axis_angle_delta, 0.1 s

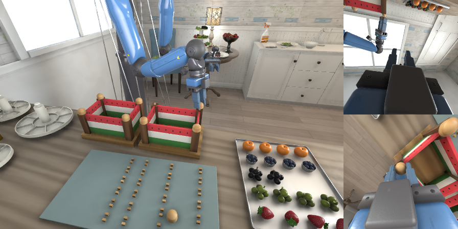R 526 -224 165, 19 -4 -98, -17 -98 0, 30. L 452 130 202, 54 -84 0, 84 54 0, 24. Base. Camera 768 -806 539, -46 68 -57, 83 55 -1

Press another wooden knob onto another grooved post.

right position: 0.1 0.0 -0.5; rotation: 0.99 -0.16 0.00 0.5; gripper: 0.0
left position: 0.0 0.0 0.0
base: 0.0 0.0 0.0
